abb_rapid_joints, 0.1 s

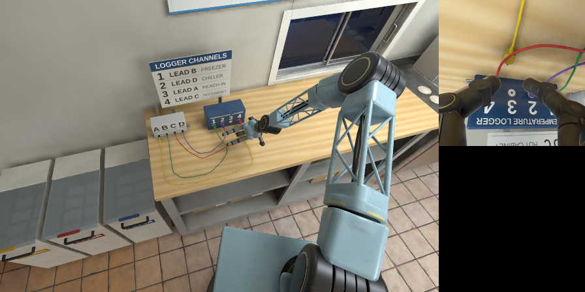R joints 14 69 28 99 -16 -11 -122, 816 213 71, 44 43 -79, -66 75 4, 31, tips 0 -28 175, 30 119 162, 0 26 178, -30 123 159. Torso joints 840. Camera 12 215 1041, 57 10 -82, 17 -99 0
MoveAbsJ [13.7,69.3,28.4,99.2,-16.3,-11.0,-122.5], vmax, fine, tool0;
g_MoveTo 30.6;
Set_thumb [0.0,-27.9,175.2];
Set_index [30.3,118.8,162.1];
Set_middle [0.0,26.0,177.8];
Set_ring [-30.3,122.6,158.9];
Set_torso [839.6];

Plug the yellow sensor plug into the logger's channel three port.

MoveAbsJ [14.2,69.8,28.8,99.0,-15.5,-10.8,-124.2], vmax, fine, tool0;
g_MoveTo 30.8;
Set_thumb [0.0,-28.0,175.2];
Set_index [30.3,124.3,156.6];
Set_middle [0.0,26.1,177.8];
Set_ring [-30.3,125.5,156.1];
Set_torso [840.6];
